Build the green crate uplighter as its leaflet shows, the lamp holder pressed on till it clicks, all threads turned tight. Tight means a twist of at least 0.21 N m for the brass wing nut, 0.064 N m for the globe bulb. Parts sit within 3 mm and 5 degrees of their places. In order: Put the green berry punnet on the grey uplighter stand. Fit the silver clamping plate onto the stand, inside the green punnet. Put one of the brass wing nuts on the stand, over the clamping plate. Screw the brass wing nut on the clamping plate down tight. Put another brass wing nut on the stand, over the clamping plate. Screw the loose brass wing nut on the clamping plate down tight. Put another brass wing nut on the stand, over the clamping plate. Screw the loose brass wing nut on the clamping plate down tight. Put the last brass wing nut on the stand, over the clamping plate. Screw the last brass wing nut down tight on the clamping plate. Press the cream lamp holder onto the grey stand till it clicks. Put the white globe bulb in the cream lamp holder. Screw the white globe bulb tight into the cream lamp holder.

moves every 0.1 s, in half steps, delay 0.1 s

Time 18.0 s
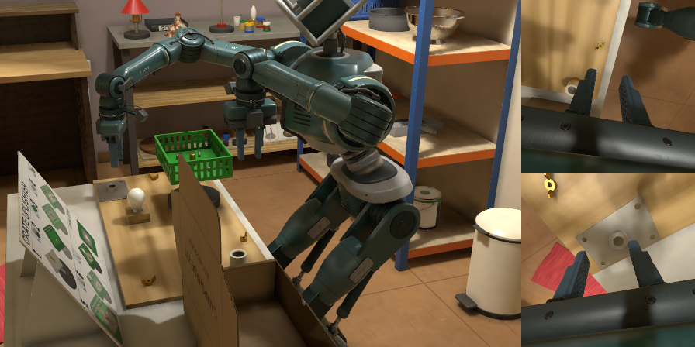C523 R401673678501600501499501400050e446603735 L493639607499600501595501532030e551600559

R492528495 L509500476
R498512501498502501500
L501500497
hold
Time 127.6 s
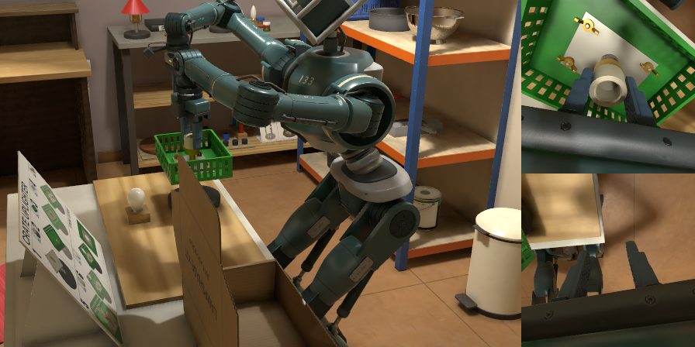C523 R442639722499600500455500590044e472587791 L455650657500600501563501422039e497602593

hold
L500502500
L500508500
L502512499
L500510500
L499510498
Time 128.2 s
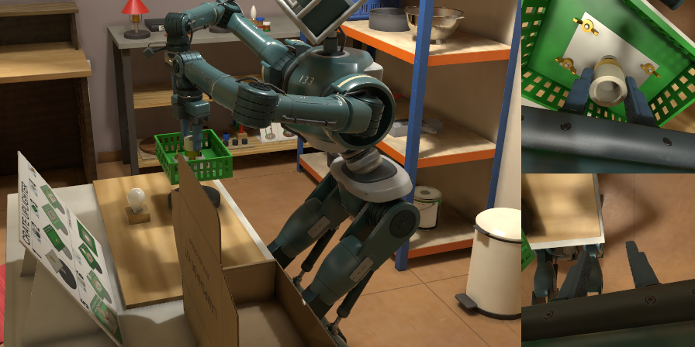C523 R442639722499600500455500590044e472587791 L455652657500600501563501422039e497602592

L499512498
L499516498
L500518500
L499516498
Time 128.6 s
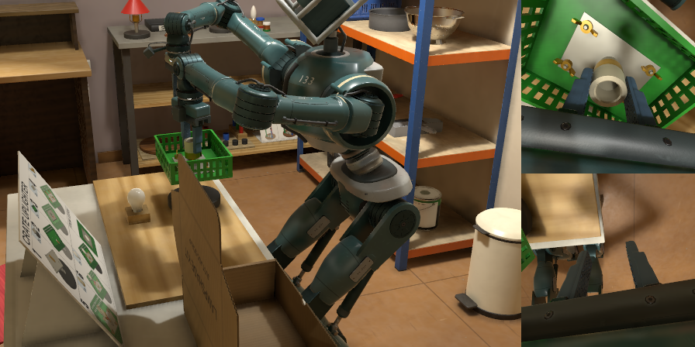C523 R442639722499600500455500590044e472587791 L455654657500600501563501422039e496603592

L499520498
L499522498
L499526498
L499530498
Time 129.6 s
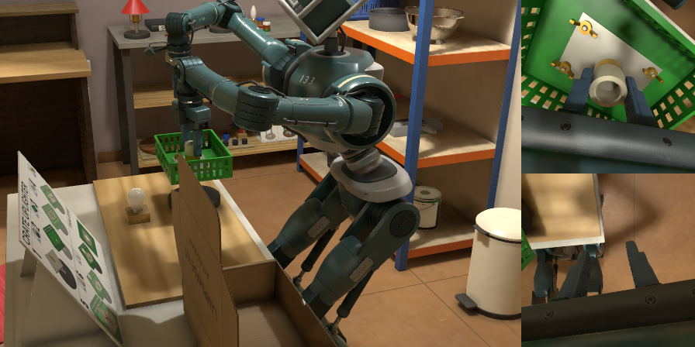C523 R443639722499600500455500590044e472587791 L455655657499600501563501422039e496604592

L499520498
L499510498
L499504498
L499500498
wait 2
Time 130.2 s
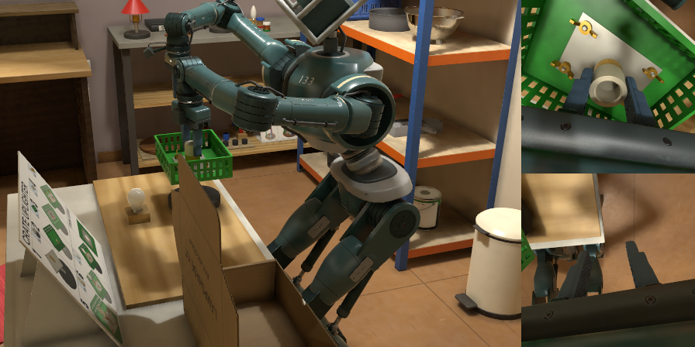C523 R442639722499600500455500590044e472588791 L455655657500600501563501422039e496604592

L499498498
L499496498
hold
hold
L500500500
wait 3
L500500500500500500520
hold
hold
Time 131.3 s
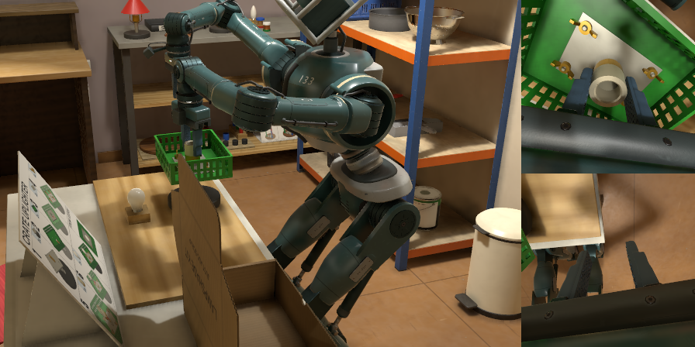C523 R442639722499600500455500589044e472587791 L455655657500600501563501422044e496604592

hold
hold
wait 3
L500488500
L499474498
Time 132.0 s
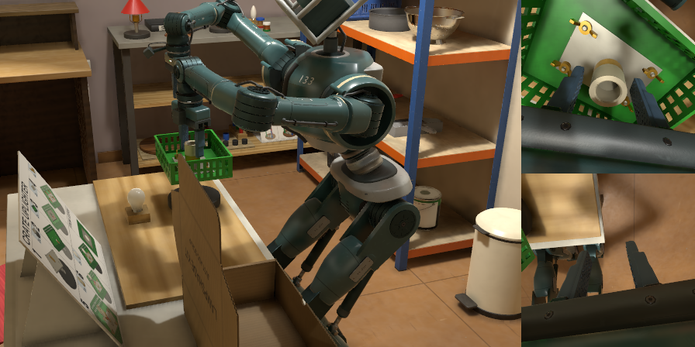C523 R442639722499600500455500590044e472587791 L455655657500600501563501422059e496604592

L496454498500496500500
L492438495500492500500
L480422486500478500500
L461420474500460500500
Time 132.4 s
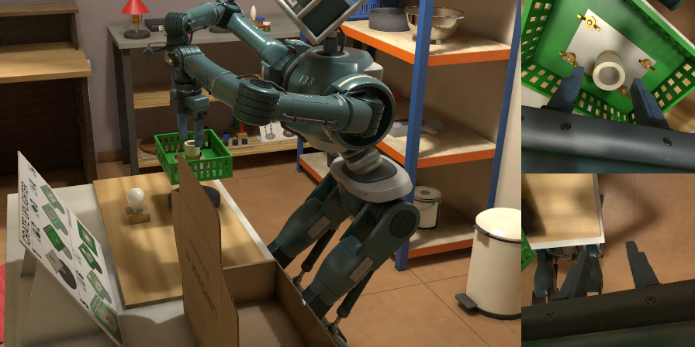C523 R442639722499600500455500590044e472587791 L454646656500600501565501424059e497600593

L439440460499438498500
L424472447499420498500
L413514440499410498500
L413552440499410498500
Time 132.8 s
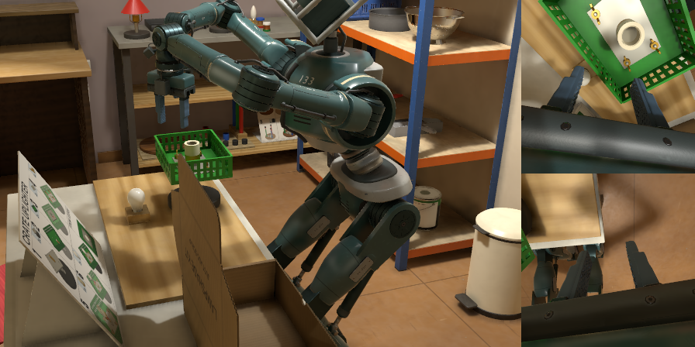C523 R442639722499600500455500590044e472587791 L442633648500600501591500459059e497594597

L418580444499416498500
L427592453500428500500
L447596466498448501500
L469592479498468501500
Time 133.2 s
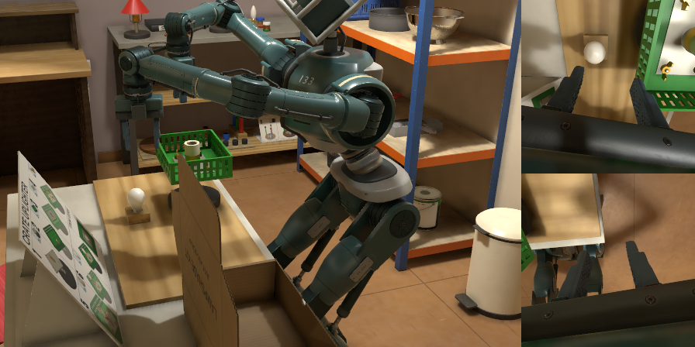C523 R442639722499600500455500590044e472587791 L425647636501600500598499518059e492601601

L486578492
L496558498501496502500
L500536500
L500518500
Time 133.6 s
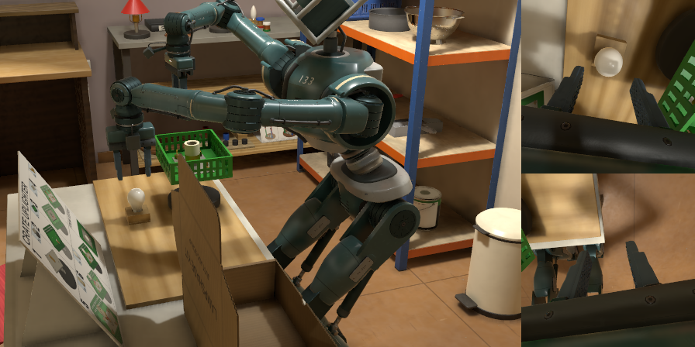C523 R442639722499600500455500589044e472587791 L421664633500600500594500533059e490610601

hold
hold
hold
L501508502
L503518501
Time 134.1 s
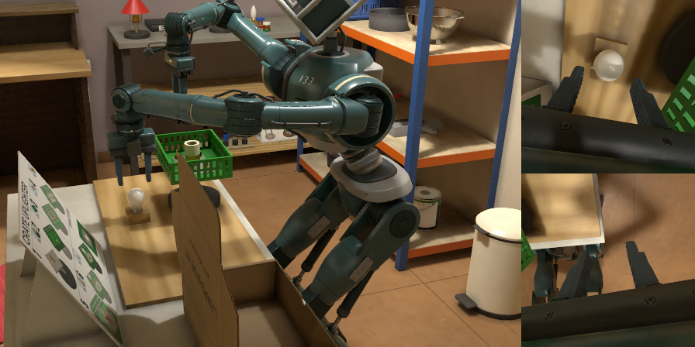C523 R442639722499600500455500590044e472587791 L421666633500600500595500533059e490611601

L503536501
L501548502
L500550500e497514502
L500544500e497514502
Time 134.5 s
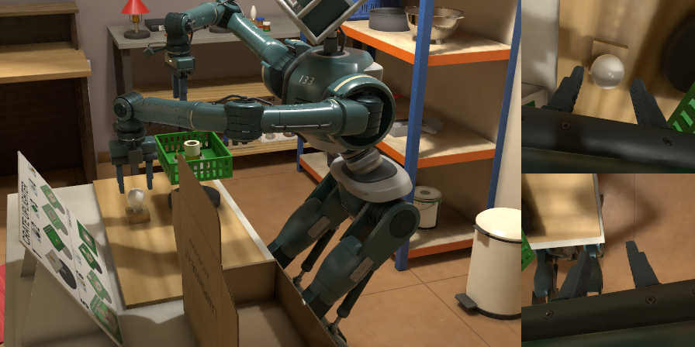C523 R442639722499600500455500590044e472587791 L422672634500600500595500532059e490614600

L500526500
L500514500
hold
hold
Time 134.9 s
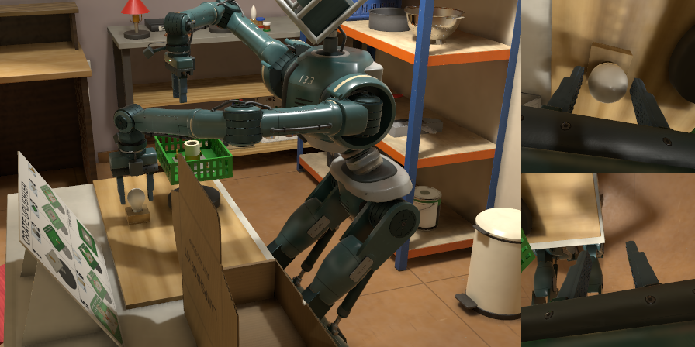C523 R442639722499600500455500589044e472587791 L422679634500600500595500532059e490616600

L500500500500500500482
hold
hold
hold
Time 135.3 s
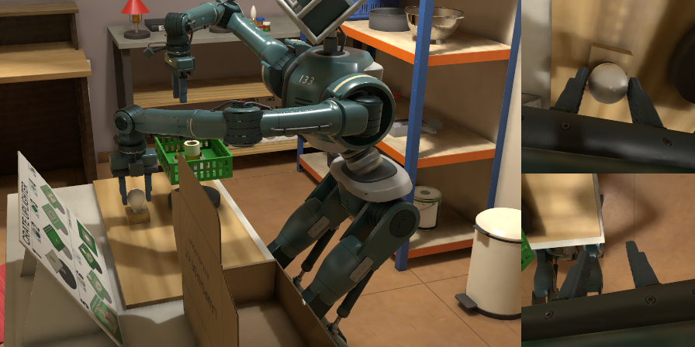C523 R442639722499600500455500590044e472587791 L422679634500600500595500532045e490616600

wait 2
L500490500
L500478500
L500456500
L500438500
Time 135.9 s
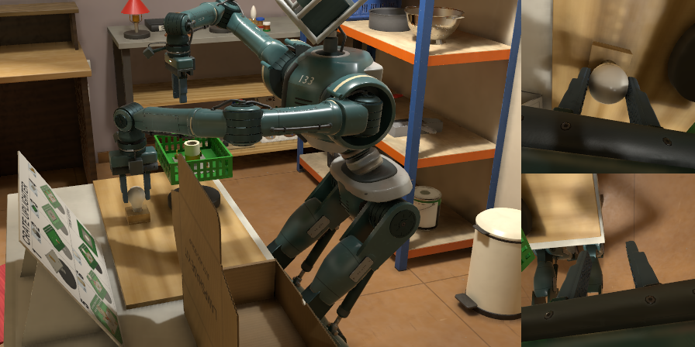C523 R442639722499600500455500590044e472587791 L422677634500600500595500532044e490615600

L503420501500494500500
L508410505499486498500
L516406511499468498500
L527406519499450498500
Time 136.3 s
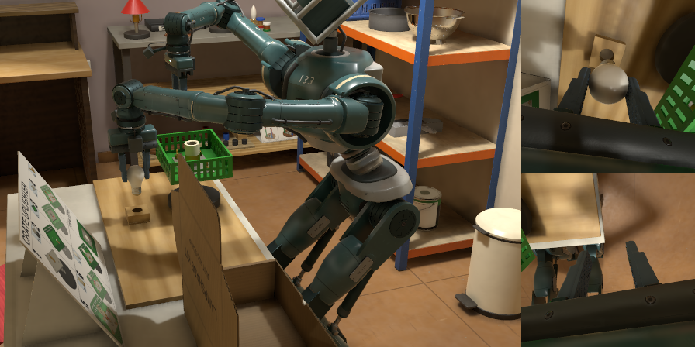C523 R442639722499600500455500590044e472587791 L422661634500600500593500537044e491607601

L538408524500430500500
L542410528500416500500
L546422531501408497500
L547438532501408497500
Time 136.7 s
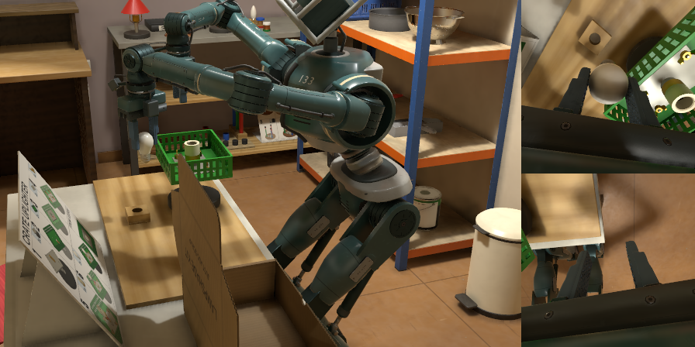C523 R442639722500600500455500590044e472587791 L430641639499600500564501577044e494596600

L546458531501406497500e522458498
L546476531501404497500
L546490531501404497500
L547496532500404500500
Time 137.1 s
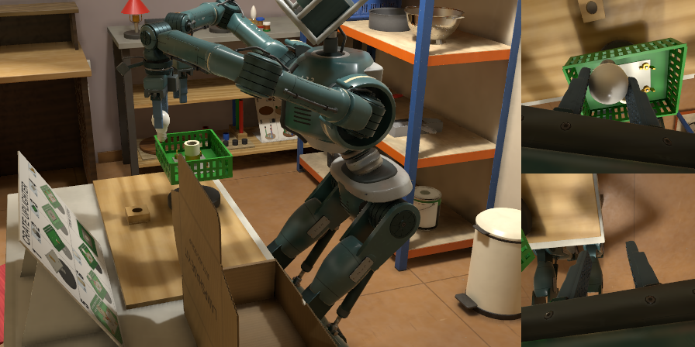C523 R442639722500600500455500590044e472588791 L441631647500600500492500600044e500586599

L546500533500406500500
L545500532501408497500
L540502528501416497500
L535506523501426497500
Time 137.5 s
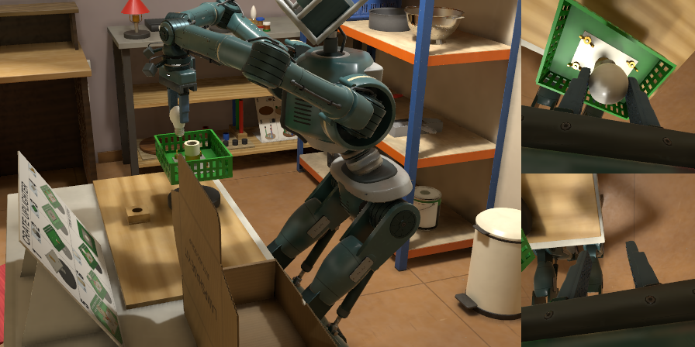C523 R442639722499600500455500590044e472588791 L450631653500600500431500572044e504580599

L526514517502446499500
L516518511500468500500
L508512505500486500500
hold
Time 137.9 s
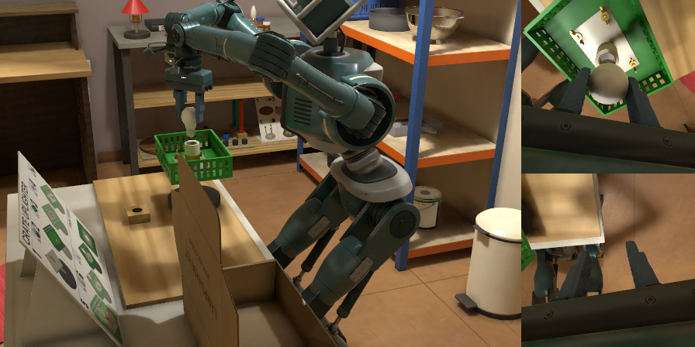C523 R442639722499600500455500590044e472588791 L455633656500600500411500545044e505578599

L500500500
L500500500500500500500
hold
L497502499
L496506498
L497512499e499496503
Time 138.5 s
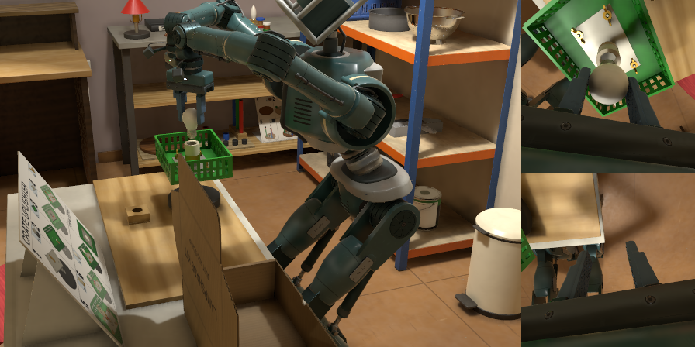C523 R442639722499600500455500590044e472588791 L455634657500600500410500544044e505578599

L500514500e499496503
L500510500498500501500e498500501
hold
L500502500
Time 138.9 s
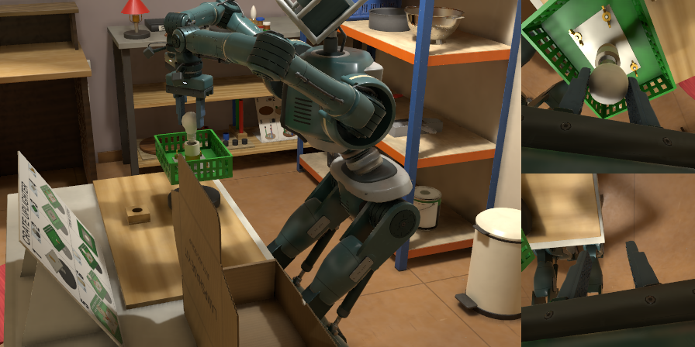C523 R442639722499600500455500590044e472587791 L455636656499600499410500544044e505578599

hold
hold
hold
L500502500
L500506500
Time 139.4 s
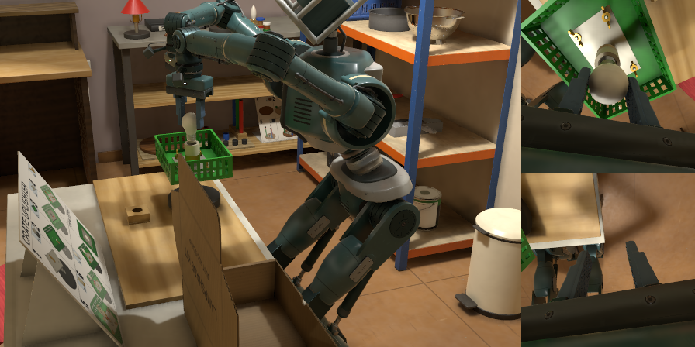C523 R442639722499600500455500590044e472587791 L455637656499600499410500544044e505578599

L500510500
L500510500
L500512500
L500512500
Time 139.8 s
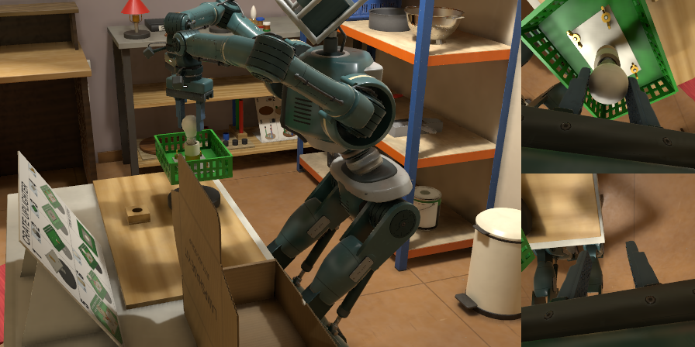C523 R442639722499600500455500590044e472587791 L455639656499600499410500544044e504579599

L500510500
L500510500
L500512500
L500512500
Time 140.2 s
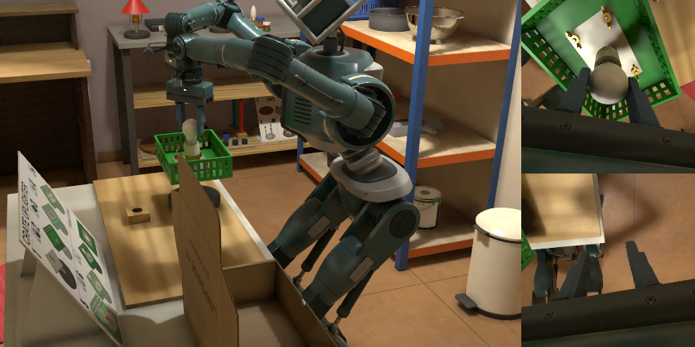C523 R442639722499600500455500590044e472587791 L455641656499600499410500544044e504580599

L499512498
hold
L500500500
hold
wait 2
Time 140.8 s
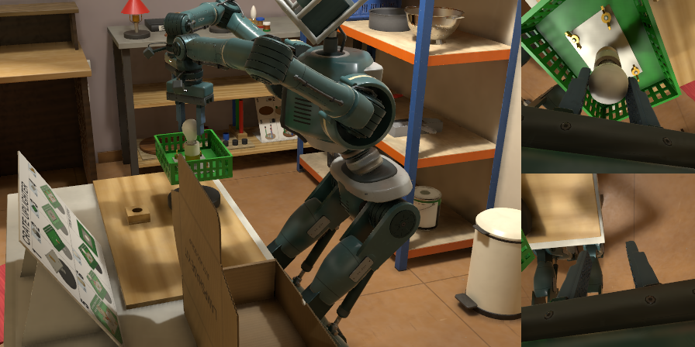C523 R442639722500600500455500590044e472587791 L455641656499600499410499544044e504580599

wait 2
L499500498500544500500
L499500498500590500500
L499500498500608500500
L499500498498610501500
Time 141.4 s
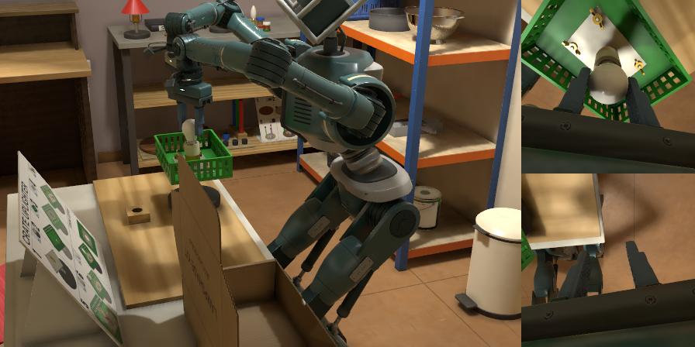C523 R442639722499600500455500590044e472587791 L455641657499600500436500577044e502584597

L499500498499610503500
L499500498499610503500
L499500498498608501500e494518494
L499500498498608501500
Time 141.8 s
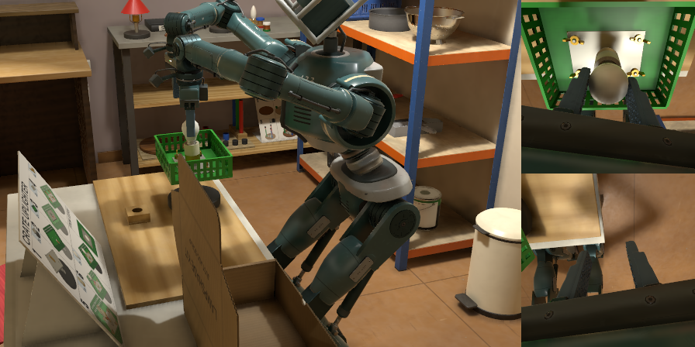C523 R442639722499600500455500590044e472587791 L455641657499600501502499600044e501589595

L499500498498608501500
L499500498499610503500
L499500498498610504500
L499500498498610504500e495514499
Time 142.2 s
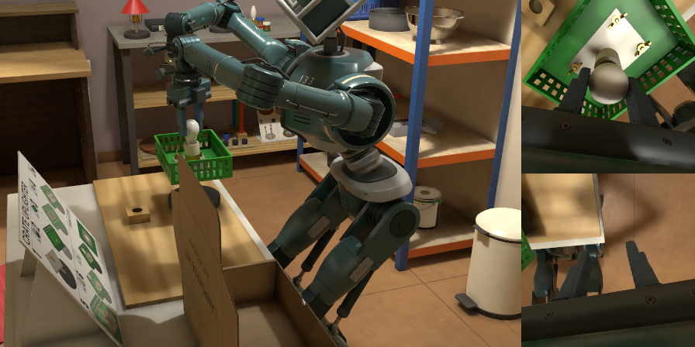C523 R442639722499600500455500590044e472587791 L455641657501600502580499560044e498595594

L499500498499610503500
L499500498499608503500
L499500498499610503500
L497500499499610503500
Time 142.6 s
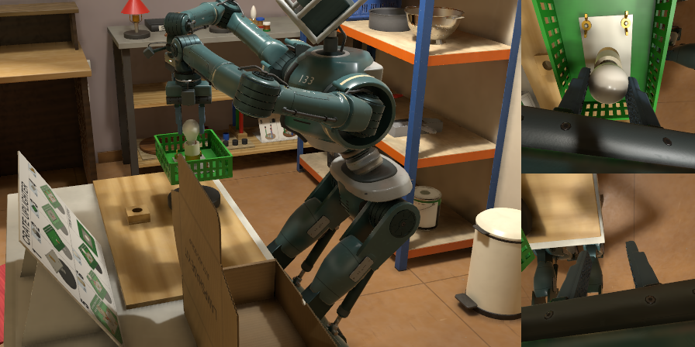C523 R442639722499600500455500590044e472587791 L455641656501600501600499494044e497597594

L500500500499608503500e496512500
L500500500501610502500
L500500500501610502500
L500500500500606500500
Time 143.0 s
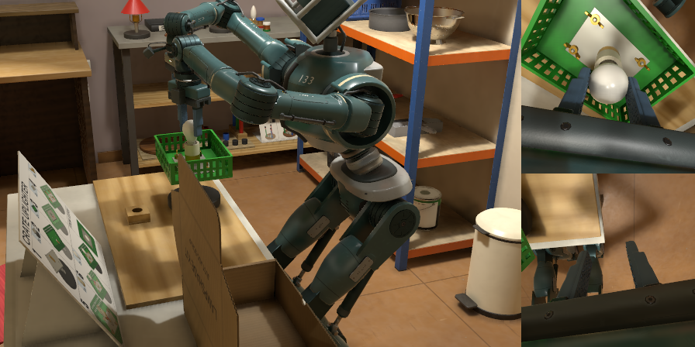C523 R442639722499600500455500590044e472587791 L455641656501600500564500423044e496601594

L500500500498584501500e499498503
L502500499500558500510e508480498
L501500497500530500500
hold
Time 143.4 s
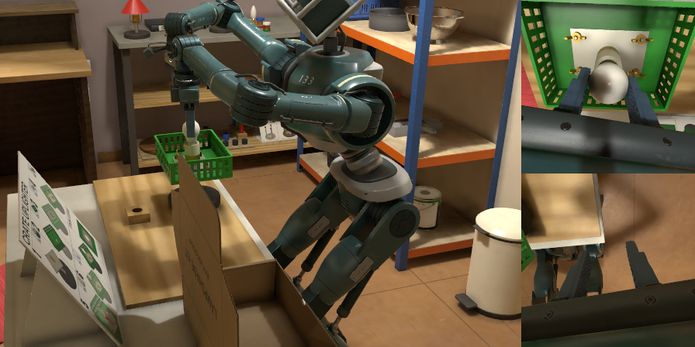C523 R442639722500600500455500590044e472587791 L455642657501600501508500400045e496601594

L500502500498502501500
L501502502498494501500
L501500502500454500500
L498500501501412497500
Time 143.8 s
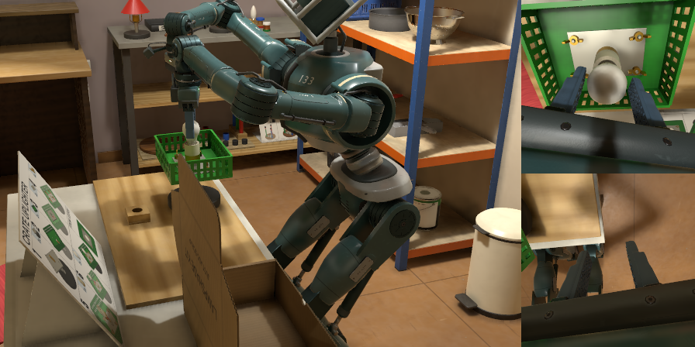C523 R442639722499600500455500590044e472587791 L455642656500600500505500400054e496600594

L500500500501392497500e507480500
L501498502500388500500
L500498500500386500500
L500500500502388499500
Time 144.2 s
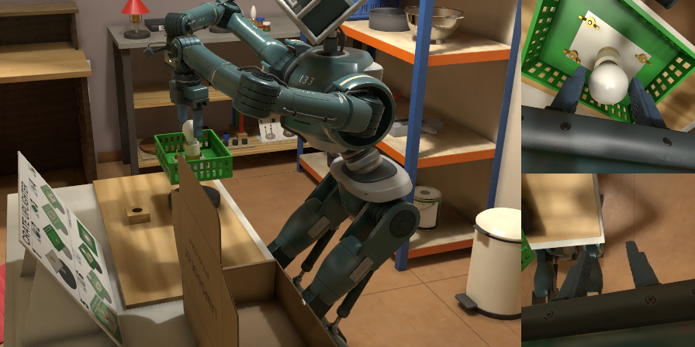C523 R442639722499600500455500590044e472587791 L455641657500600500577500436054e498596594

L500500500502388499500
L500500500501388497500e508476502
L501500502501388497500
L501500502499388498500
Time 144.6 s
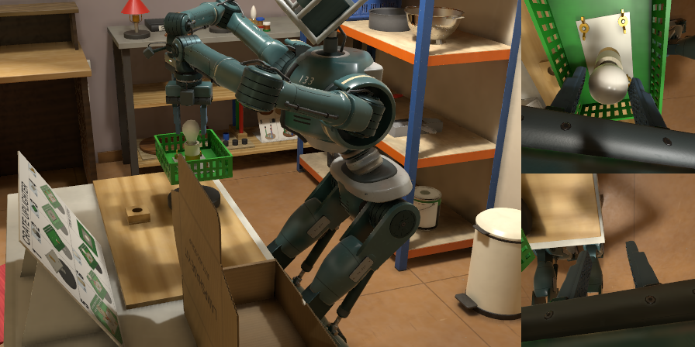C523 R442639722499600500455500589044e472587791 L455642656500600501600500504054e499593594

L500500500499388498500
L498500501500388500500
L500500500500388500500e511472507
L500500500502388499500
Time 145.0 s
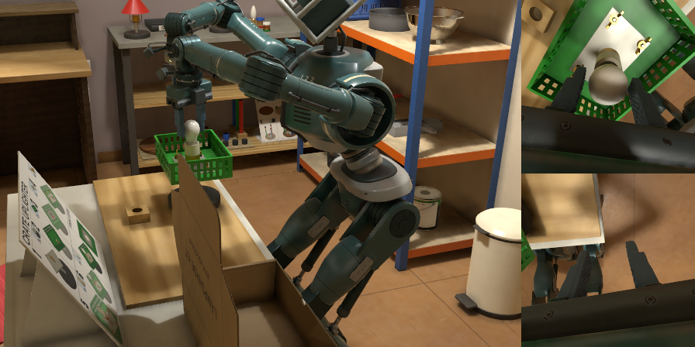C523 R442639722499600500455500590044e472587791 L455642656499600500556500583054e501586596

L500500500501390497500
L500500500501388497500
L501500502499388498500e512468516
L501500502499388498500
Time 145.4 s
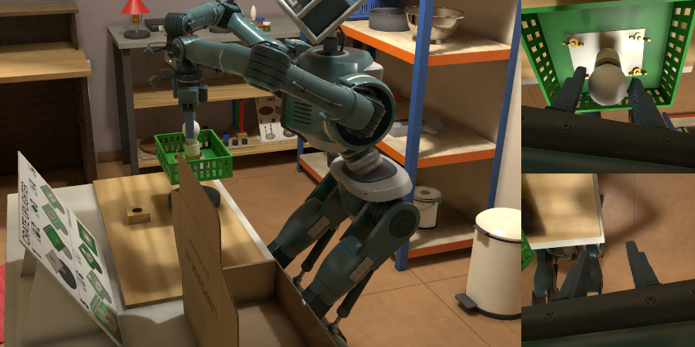C523 R442639722500600500455500590044e472587791 L455642656499600500487500599054e503582597

L500500500499388498500
L500500500500392500500
L500500500500406500500
L501500502502426499486
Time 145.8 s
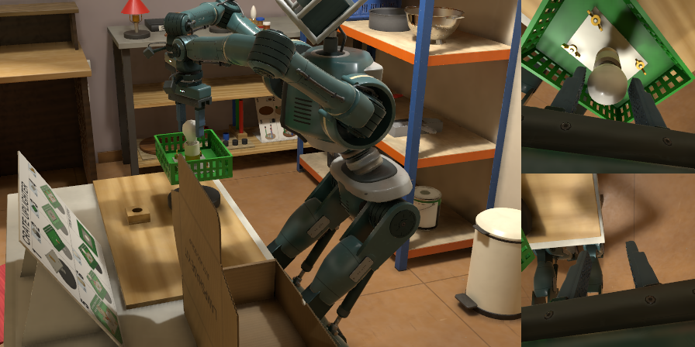C523 R442639722500600500455500590044e472587791 L455642656499600499419500558054e505576601

L500500500501456497500
L500500500499484498500
hold
hold
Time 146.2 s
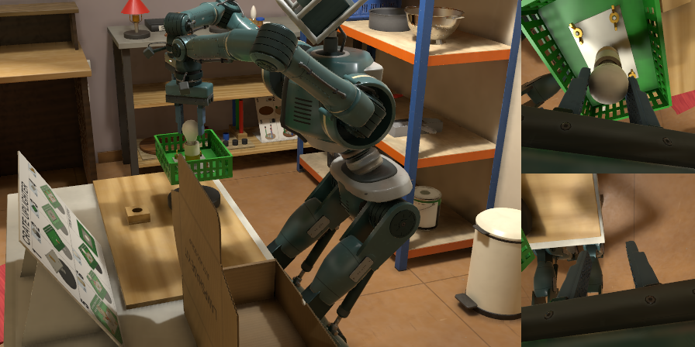C523 R442639722499600500455500590044e472587791 L455642656500600499403500526044e506574602

L500500500500546500500
L500500500501592502500
L499500498501612502500e490526483
L499500498499614503500
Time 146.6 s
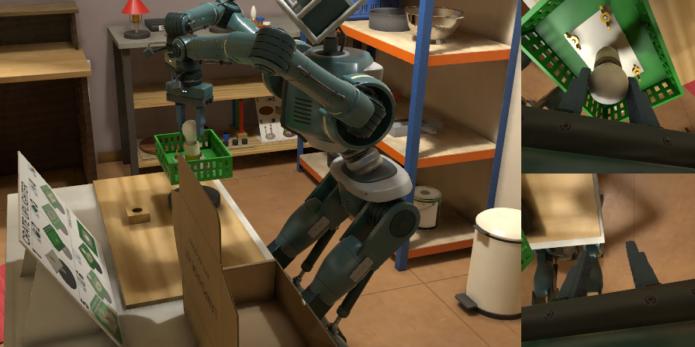C523 R442639722499600500455500589044e472587791 L455642656500600499417500555044e505576601

L499500498499612503500
L499500498501612502500
L499500498501612502500
L499500498499612503500
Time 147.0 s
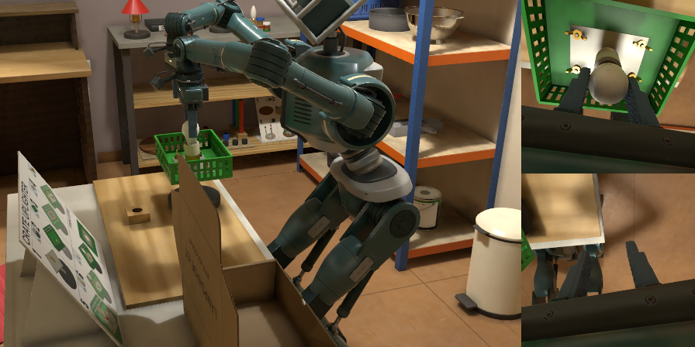C523 R442639722499600500455500590044e472587791 L455642656499600500486500599044e503582597

L499500498499612503500e491520493
L499500498499610503500
L499500498498612504500
L499500498498612504500
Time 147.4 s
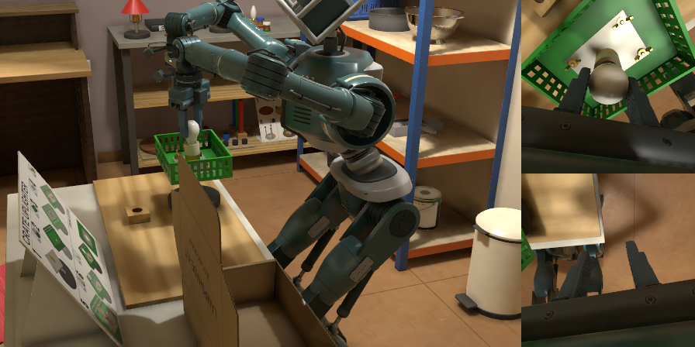C523 R442639722499600500455500590044e472587791 L455642657500600502563499578044e501588595

L499500498498612504500
L497500499499612503500e493516500
L497500499499612503500
L497498499499612503500
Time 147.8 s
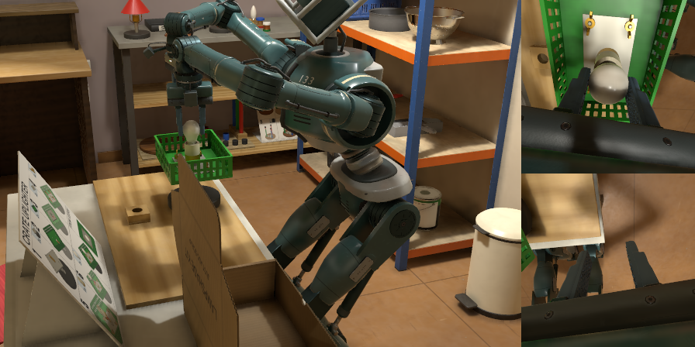C523 R442639722499600500455500589044e472587791 L455642657501600501600499506044e499593594

L497498499500612504500
L497498499500612504500
L500498500500612504500e496512500
L500498500499610503500
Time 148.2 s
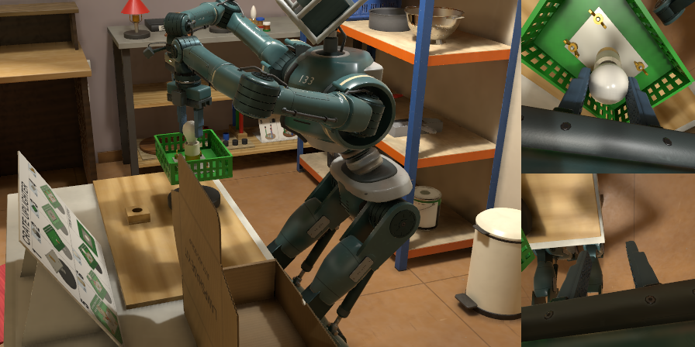C523 R442639722499600500455500590044e472587791 L455642656501600500572500430044e497598594

L500498500501594502500
L500498500500576500510
L500498500500544500500
hold
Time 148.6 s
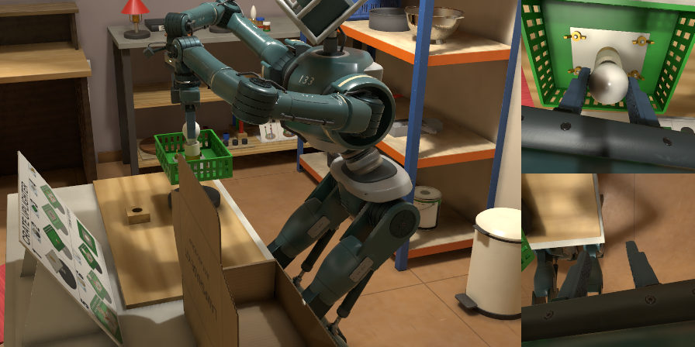C523 R442639722500600500455500590044e472587791 L455642656501600500510500401048e496600594

L500502500
L500502500500492500500
L500502500500454500500
L500500500499412498500
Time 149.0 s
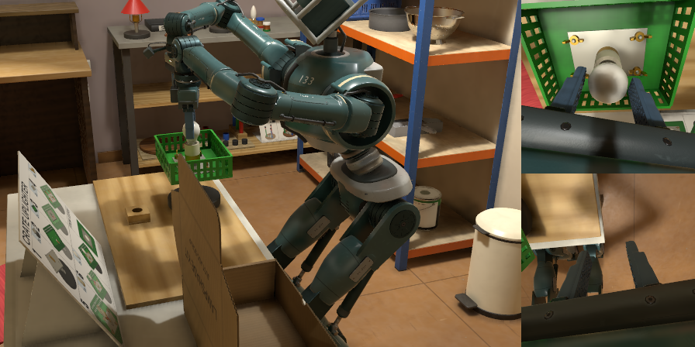C523 R442639722499600500455500590044e472587791 L455642656501600500505500400054e496601594

L500500500499392498500e507478500
L501500502502388499500
L501500502502388499500
L500500500501388497500
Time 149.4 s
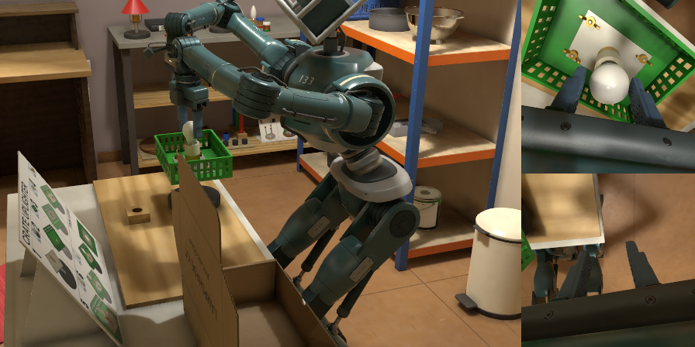C523 R442639722499600500455500590044e472587791 L455642656500600500570500429054e497597594

L500498500499390498500
L500500500499388498500e509472504
L501500502500388500500
L500500500500388500500
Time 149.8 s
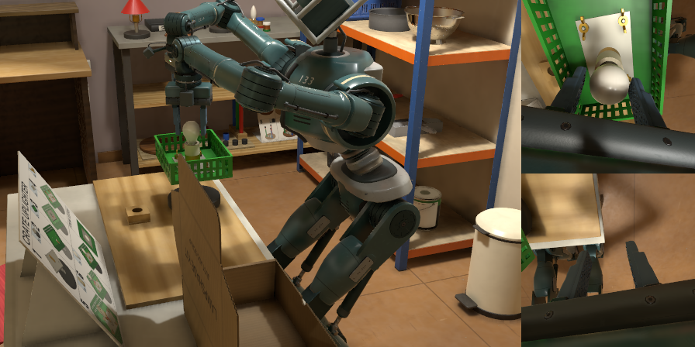C523 R442639722499600500455500589044e472587791 L455642656500600500599500514054e499591595

L500500500502386499500
L500500500502386499500
L501500502501388497500
L501500502499388498500
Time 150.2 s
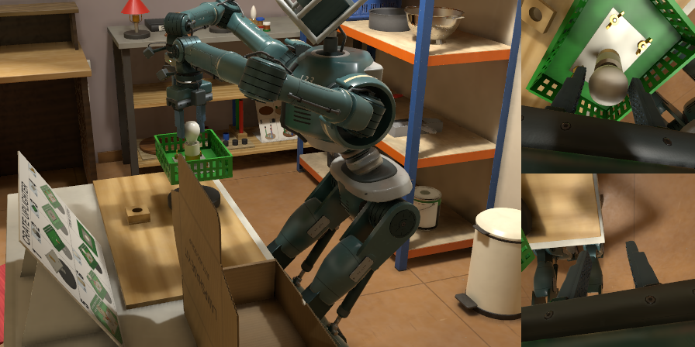C523 R442639722499600500455500590044e472587791 L455642656499600501565500576054e501588595

L500500500499390498500e512470512
L500500500500388500500
L500498500502388499500
L501500502501388497500
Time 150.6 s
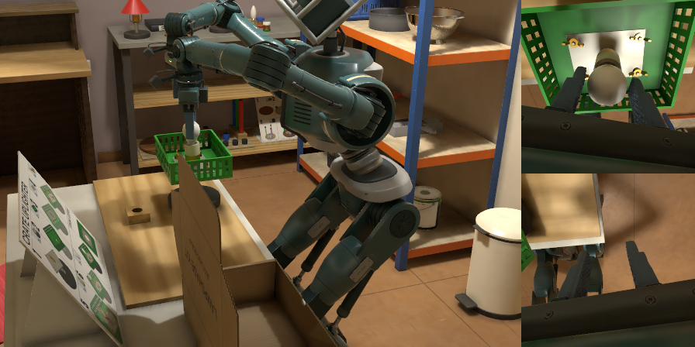C523 R442639722500600500455500590044e472587791 L455642656499600500487500599054e503583597

L500500500499388498500
L500500500499392498500
L500500500499406498500e512472516
L500500500502428499486
